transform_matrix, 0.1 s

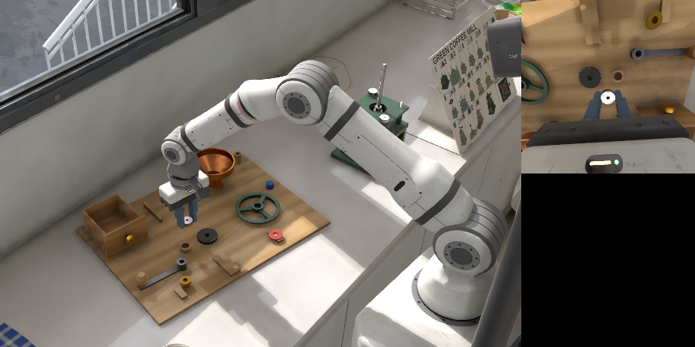R 673 168 77, -1 -1 -100, 12 99 -1, 25. Base. Camera -281 953 1233, 52 -57 -64, -73 -69 2
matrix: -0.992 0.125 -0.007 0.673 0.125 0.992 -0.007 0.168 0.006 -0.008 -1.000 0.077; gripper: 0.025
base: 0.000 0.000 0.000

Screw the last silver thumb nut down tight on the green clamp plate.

matrix: -0.999 -0.051 -0.005 0.653 -0.051 0.999 -0.008 0.121 0.005 -0.008 -1.000 0.094; gripper: 0.000
